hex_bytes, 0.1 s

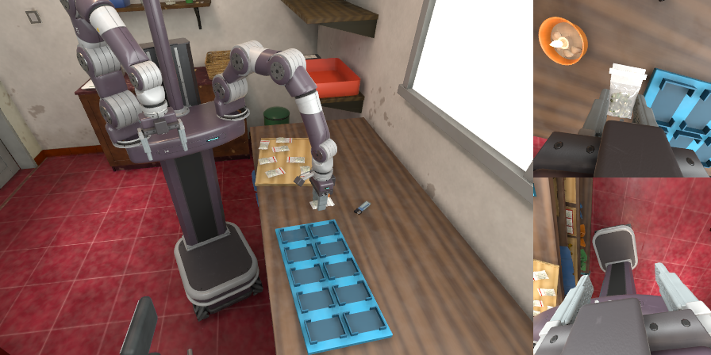R -320 461 748, 0 100 0, -90 0 -44, 94. L 159 721 775, 0 100 1, 24 1 -97, 38. Base. Camera 785, -3 61 79, 100 4 0

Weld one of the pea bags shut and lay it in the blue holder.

8008008008008008000007508EE8047FD7FA827A78800800800
